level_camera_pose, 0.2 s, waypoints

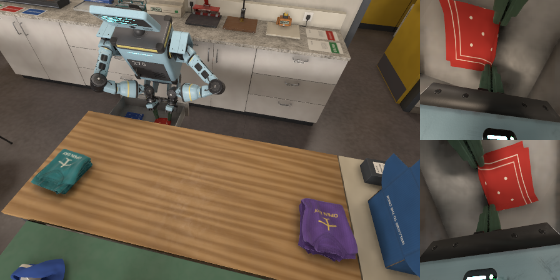R -349 1171 1274, 22 93 -30, -20 -25 -95, 1. L -255 1170 1257, -18 96 -21, 20 25 95, 3. Base. Camera 1865, 3 74 67, 100 -4 0
R413793569522593470480475405001 L436793564482596479520525595003 B500500500

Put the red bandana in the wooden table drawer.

R413793569522593471480475405015 L436792565482596480520524595013
